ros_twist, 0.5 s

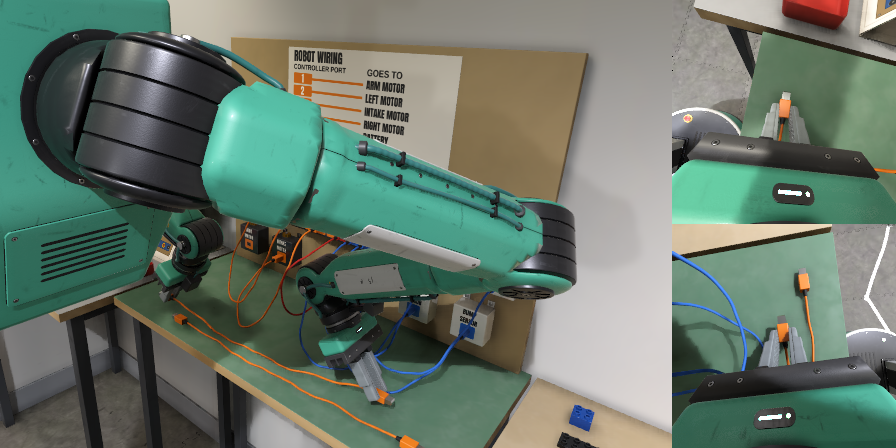R 445 -243 838, 4 -56 -82, -100 -6 -1, 15. L 409 294 836, -1 58 -82, 100 3 1, 15. Base. Camera -146 -589 1385, 75 57 -35, 62 -79 5

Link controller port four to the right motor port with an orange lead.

right_twist: {linear: {x: 0.028, y: 0.043, z: 0.098}, angular: {x: -0.01, y: -0.01, z: 0.60}}
right_gripper: {position: 0.000}
left_twist: {linear: {x: 0.030, y: 0.006, z: 0.097}, angular: {x: -0.01, y: 0.01, z: -0.64}}
left_gripper: {position: 0.000}
cmd_vel: {linear: {x: 0.000, y: 0.000}, angular: {z: 0.000}}
